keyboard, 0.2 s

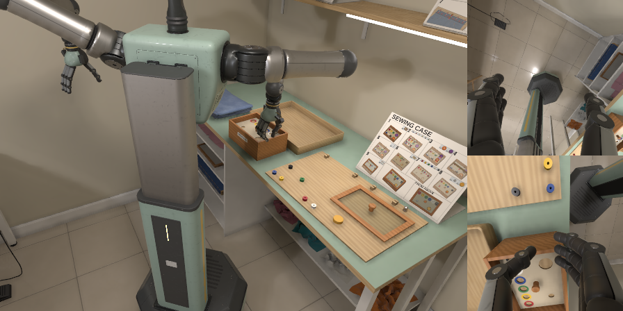R 178 769 1304, -3 100 -1, -88 -3 -47, 29, tips 0 -24 145, 23 23 146, 0 23 146, -23 23 146. L -640 547 1340, 0 100 0, 65 -1 76, 126, tips 0 76 145, 23 -74 147, 0 -74 147, -23 -74 147. Base. Camera 917, 1 56 83, 100 -2 0

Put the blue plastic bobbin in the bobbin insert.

R> d5 f2 s18 e9
